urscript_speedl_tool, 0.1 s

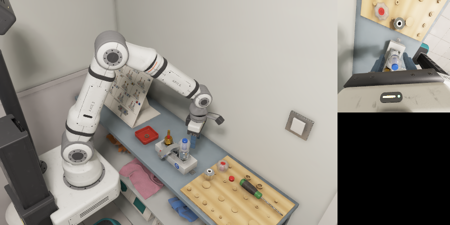R 129 858 906, -1 100 0, -38 -1 -93, 52. Base. Camera 1873, 1 62 79, 100 -2 0

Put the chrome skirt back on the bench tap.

speedl(in_tool([0.126, 0.093, 0.161, -0.01, 0.01, -1.93]), a=5)
rq_move(134)
set_base([0.000, 0.000, 0.00])
